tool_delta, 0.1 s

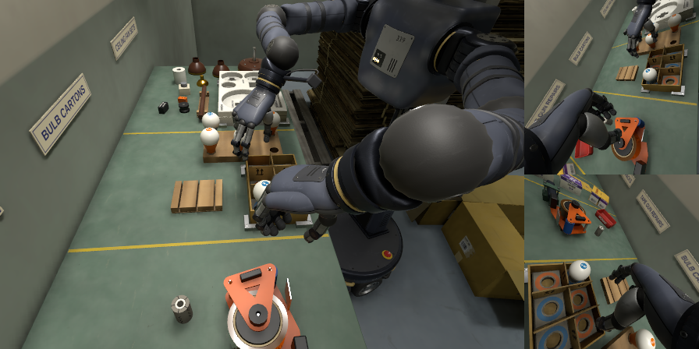R -2 418 564, -1 100 0, -63 -1 -77, 78, tips 15 0 124, 24 93 125, 6 93 126, -10 40 63, -22 39 58. L 62 322 247, 0 100 0, 77 0 -63, 27, tips 15 -26 124, 21 -68 125, 4 -68 125, -13 -68 122, -27 -71 109. Camera 574, 2 67 74, 100 -4 0

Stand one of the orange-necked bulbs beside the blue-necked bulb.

R456468501501501500500t500500500i500500500m500500500r500500501l501500501 L500501500500500500499t500500500i500500500m500500500r500500500l500500500
